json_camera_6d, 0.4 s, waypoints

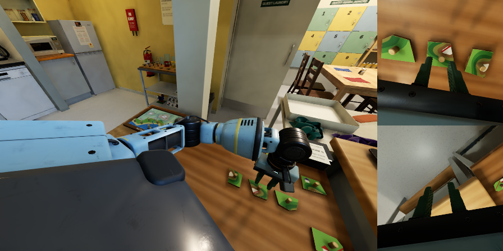R 427 361 -19, 0 79 61, -56 -51 65, 30. L 279 215 469, -1 79 61, -85 -33 41, 30. Base. Head 56 38. Camera 514, 0 -79 -61
{"right": {"position": [0.427, 0.361, -0.019], "rotation": [-0.825, 0.349, -0.444, -0.564, -0.506, 0.652], "gripper": 0.030}, "left": {"position": [0.279, 0.215, 0.469], "rotation": [-0.526, 0.516, -0.676, -0.850, -0.328, 0.412], "gripper": 0.030}, "base": [0.000, 0.000, 0.000], "head": [0.971, 0.661]}

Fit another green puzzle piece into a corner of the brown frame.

{"right": {"position": [0.427, 0.361, -0.019], "rotation": [-0.826, 0.349, -0.444, -0.564, -0.507, 0.652], "gripper": 0.030}, "left": {"position": [0.276, 0.231, 0.481], "rotation": [-0.527, 0.516, -0.676, -0.850, -0.327, 0.413], "gripper": 0.030}, "base": [0.000, 0.000, 0.000], "head": [0.969, 0.661]}
